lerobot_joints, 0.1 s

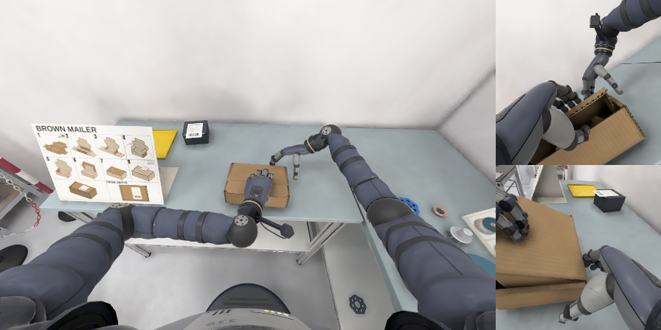R joints 49 22 -34 57 84 -85 -36, 576 -133 913, -43 25 -87, 51 86 0, 93, tips 15 -6 125, 17 104 124, 4 100 125, -13 101 121, -28 100 104. L joints 46 22 -90 120 -24 -82 86, 458 -57 963, 53 -23 -82, -80 17 -57, 44, tips 16 -25 122, 21 -84 126, 3 -84 126, -14 -82 123, -28 -76 109. Torso joints 759. Base. Head 1 49. Camera 126 2 1468, 66 2 -75, 2 -100 0
{"right_j1.pos": 48.7, "right_j2.pos": 22.2, "right_j3.pos": -34.5, "right_j4.pos": 57.2, "right_j5.pos": 84.4, "right_j6.pos": -85.0, "right_j7.pos": -35.6, "right_grip.pos": 97, "right_thumb_x.pos": 15.1, "right_thumb_y.pos": -6.4, "right_thumb_z.pos": 124.7, "right_index_x.pos": 17.0, "right_index_y.pos": 103.7, "right_index_z.pos": 124.0, "right_middle_x.pos": 4.1, "right_middle_y.pos": 100.1, "right_middle_z.pos": 125.4, "right_ring_x.pos": -12.7, "right_ring_y.pos": 101.0, "right_ring_z.pos": 121.4, "right_little_x.pos": -27.7, "right_little_y.pos": 100.2, "right_little_z.pos": 104.4, "left_j1.pos": 46.3, "left_j2.pos": 21.6, "left_j3.pos": -90.3, "left_j4.pos": 120.4, "left_j5.pos": -24.2, "left_j6.pos": -81.7, "left_j7.pos": 86.4, "left_grip.pos": 46, "left_thumb_x.pos": 16.1, "left_thumb_y.pos": -25.3, "left_thumb_z.pos": 122.2, "left_index_x.pos": 21.0, "left_index_y.pos": -84.5, "left_index_z.pos": 125.7, "left_middle_x.pos": 3.4, "left_middle_y.pos": -84.3, "left_middle_z.pos": 126.2, "left_ring_x.pos": -13.6, "left_ring_y.pos": -82.2, "left_ring_z.pos": 122.5, "left_little_x.pos": -28.3, "left_little_y.pos": -76.2, "left_little_z.pos": 109.4, "t1.pos": 759.3, "forward.pos": 0.0, "left.pos": 0.0, "turn_left.pos": 0.0, "pan.pos": 1.4, "tilt.pos": 49.1}

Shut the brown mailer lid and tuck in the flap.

{"right_j1.pos": 48.9, "right_j2.pos": 22.0, "right_j3.pos": -34.7, "right_j4.pos": 56.8, "right_j5.pos": 84.6, "right_j6.pos": -85.5, "right_j7.pos": -36.2, "right_grip.pos": 95, "right_thumb_x.pos": 15.1, "right_thumb_y.pos": -6.9, "right_thumb_z.pos": 124.4, "right_index_x.pos": 21.6, "right_index_y.pos": 97.1, "right_index_z.pos": 126.1, "right_middle_x.pos": 4.2, "right_middle_y.pos": 100.2, "right_middle_z.pos": 125.4, "right_ring_x.pos": -12.7, "right_ring_y.pos": 101.1, "right_ring_z.pos": 121.3, "right_little_x.pos": -27.7, "right_little_y.pos": 100.6, "right_little_z.pos": 104.9, "left_j1.pos": 48.7, "left_j2.pos": 21.5, "left_j3.pos": -85.3, "left_j4.pos": 121.4, "left_j5.pos": -6.5, "left_j6.pos": -84.1, "left_j7.pos": 81.7, "left_grip.pos": 39, "left_thumb_x.pos": 15.0, "left_thumb_y.pos": -28.4, "left_thumb_z.pos": 123.2, "left_index_x.pos": 21.0, "left_index_y.pos": -80.3, "left_index_z.pos": 125.6, "left_middle_x.pos": 4.1, "left_middle_y.pos": -80.6, "left_middle_z.pos": 125.8, "left_ring_x.pos": -12.6, "left_ring_y.pos": -80.6, "left_ring_z.pos": 121.5, "left_little_x.pos": -27.0, "left_little_y.pos": -80.4, "left_little_z.pos": 109.4, "t1.pos": 758.5, "forward.pos": 0.1, "left.pos": 0.0, "turn_left.pos": 0.0, "pan.pos": 1.4, "tilt.pos": 49.1}
